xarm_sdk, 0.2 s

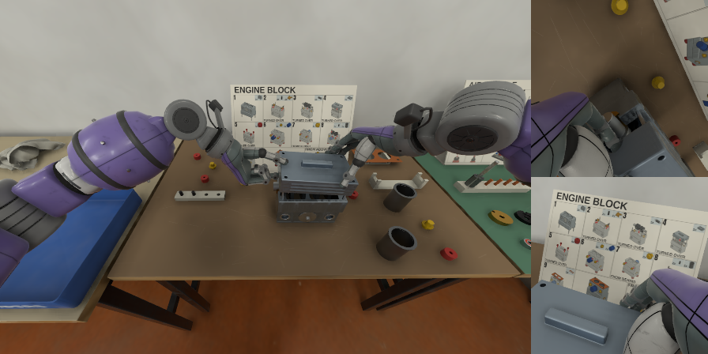R 496 -169 987, -2 46 -89, 100 -1 -2, 96, tips 15 -11 124, 21 105 125, 3 104 126, -13 105 122. L 497 -37 981, -1 -99 -12, 2 -12 99, 13, tips 15 -28 124, 15 -67 125, 6 -45 62, -10 -43 55. Base. Head 0 45. Camera 183 -1 1264, 71 0 -71, 0 -100 0
right.set_servo_cartesian([496.2, -169.4, 986.9, -178.4, -27.3, 88.5])
right.set_gripper_position(850)
right.move_thumb(15.2, -10.7, 123.5)
right.move_index(20.7, 104.6, 124.6)
right.move_middle(3.3, 104.0, 125.6)
right.move_ring(-12.7, 104.8, 122.1)
left.set_servo_cartesian([496.6, -36.8, 980.7, 96.9, 1.4, -0.2])
left.set_gripper_position(119)
left.move_thumb(15.1, -27.9, 124.0)
left.move_index(15.1, -67.4, 125.4)
left.move_middle(6.1, -45.1, 62.5)
left.move_ring(-10.3, -43.1, 55.4)
base.move(0.0, 0.0, 0.0)
head.move(0.0, 45.0)

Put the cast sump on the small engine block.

right.set_servo_cartesian([495.2, -167.4, 984.0, -178.5, -27.5, 88.7])
right.set_gripper_position(753)
right.move_thumb(17.2, 4.3, 127.5)
right.move_index(20.7, 98.6, 126.6)
right.move_middle(4.3, 94.1, 126.5)
right.move_ring(-12.5, 100.9, 123.0)
left.set_servo_cartesian([496.6, -34.8, 971.6, 97.1, 1.4, -0.2])
left.set_gripper_position(0)
left.move_thumb(15.4, -35.9, 122.1)
left.move_index(17.0, -51.2, 120.4)
left.move_middle(6.1, -45.2, 62.4)
left.move_ring(-10.3, -42.5, 55.9)
head.move(0.0, 44.9)
